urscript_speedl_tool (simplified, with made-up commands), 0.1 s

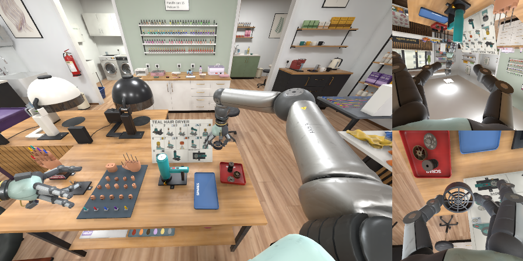R 136 539 588, 1 100 -1, -100 2 4, 51, tips 0 -34 144, 23 78 145, 0 35 146, -23 80 144. L -453 434 292, 78 34 52, -55 -1 83, 61, tips 0 40 145, 23 -101 131, 0 -39 147, -23 -101 131. Base. Head -24 36. Camera 728, 0 59 80, 100 0 0

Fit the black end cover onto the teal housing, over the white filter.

right: speedl(in_tool([0.083, 0.211, -0.091, 0.00, 0.00, 0.00]), a=5)
right: rq_move(181)
right: set_thumb([0.000, 0.000, 0.000])
right: set_index([0.000, 0.000, 0.000])
right: set_middle([0.000, 0.000, 0.000])
right: set_ring([0.000, 0.000, 0.000])
left: speedl(in_tool([0.000, 0.000, 0.000, 0.00, 0.00, 0.00]), a=5)
left: rq_move(130)
left: set_thumb([0.000, 0.000, 0.000])
left: set_index([0.000, 0.000, 0.000])
left: set_middle([0.000, 0.000, 0.000])
left: set_ring([0.000, 0.000, 0.000])
set_base([0.000, 0.000, 0.00])
set_head([0.00, 0.00])
